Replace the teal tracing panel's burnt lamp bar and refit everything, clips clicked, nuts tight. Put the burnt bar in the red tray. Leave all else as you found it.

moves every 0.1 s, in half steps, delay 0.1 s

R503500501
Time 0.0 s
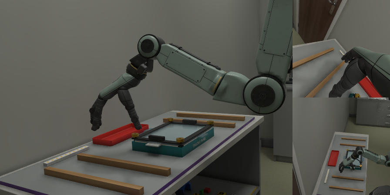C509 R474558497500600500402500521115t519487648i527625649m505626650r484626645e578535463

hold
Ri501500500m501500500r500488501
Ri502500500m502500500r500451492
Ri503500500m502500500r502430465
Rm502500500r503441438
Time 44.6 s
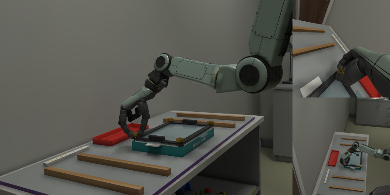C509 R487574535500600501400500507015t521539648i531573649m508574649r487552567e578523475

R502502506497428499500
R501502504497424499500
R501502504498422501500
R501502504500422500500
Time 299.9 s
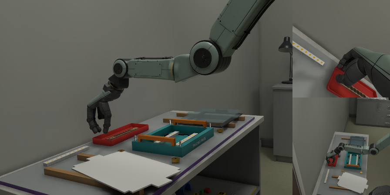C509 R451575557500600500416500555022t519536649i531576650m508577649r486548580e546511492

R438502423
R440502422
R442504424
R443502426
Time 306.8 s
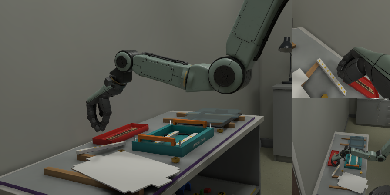C509 R460568535500600501416499555000t521552645i529565648m507565647r486552568e561524477

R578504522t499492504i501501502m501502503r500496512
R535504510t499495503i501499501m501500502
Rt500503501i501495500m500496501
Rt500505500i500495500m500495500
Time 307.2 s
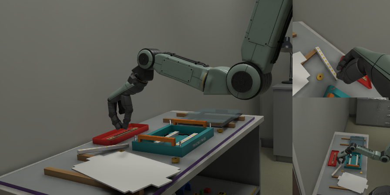C509 R475568539500600501416499554004t519544649i531567650m508568650r486548577e571527475

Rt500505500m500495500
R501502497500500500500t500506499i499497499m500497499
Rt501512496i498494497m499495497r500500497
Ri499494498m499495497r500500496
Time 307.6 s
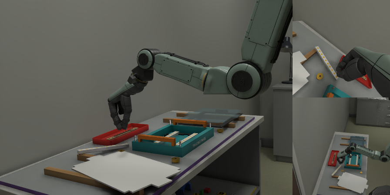C509 R475568539500600500416500555000t520549649i531562650m508563650r486548579e570527475

Rt501505498i500497499m500498499
R493504498498504501500t501502500i500499500m500499500
R479508492496514501500t500496500i500505500m500505500r500500501
R465512488495520504500t500489501i501512501m500512501r500500503
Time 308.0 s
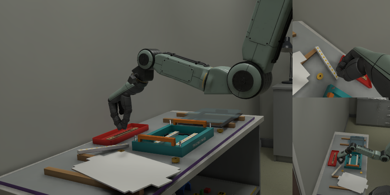C509 R475568539500600500417500556000t520550648i531561650m508562649r486548576e570527474

R458514486493524504500t500486500i501514500m500513500r500500504
R455516485492524502500i500510500
R455516483492524502500m500504500
R457518484495524504500
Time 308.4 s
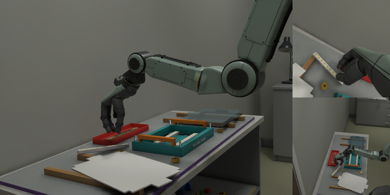C509 R467570536497600494428502569018t519538649i532575650m508575649r486548579e565525475

R462522487495522504500
R474528489495516504500
R486530494
R497528499500502500500
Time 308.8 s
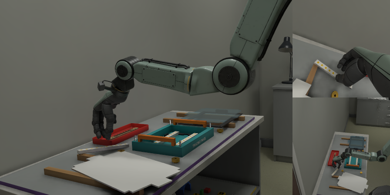C509 R459575533493599491439504579021t520536648i531576650m508576650r486548580e560524475

hold
R508502506
hold
hold
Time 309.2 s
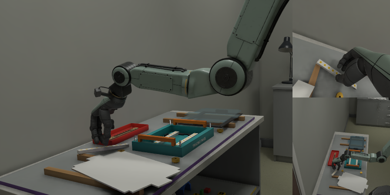C509 R457578532494599491440503580021t520536648i531576650m508576650r486548580e560524475

hold
hold
hold
R497502499
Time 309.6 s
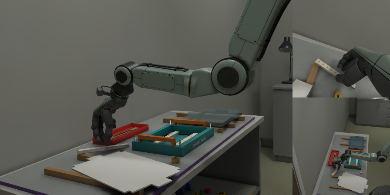C509 R458578533493599491440504580021t520536648i531576650m508576650r486548580e560524475

hold
hold
hold
R504510501
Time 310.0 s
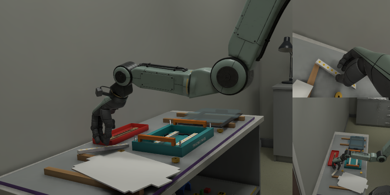C509 R458578532494599491440504580021t520536648i531576650m508576650r486548580e559523475

R507520502
R506522505
R504516505
R503514501
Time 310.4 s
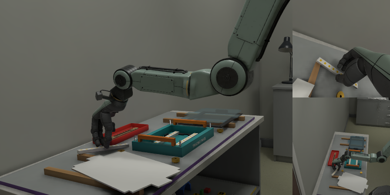C509 R458582532494599491440504580021t520536648i531576650m508576650r486548580e560524475

R502514499
hold
hold
hold
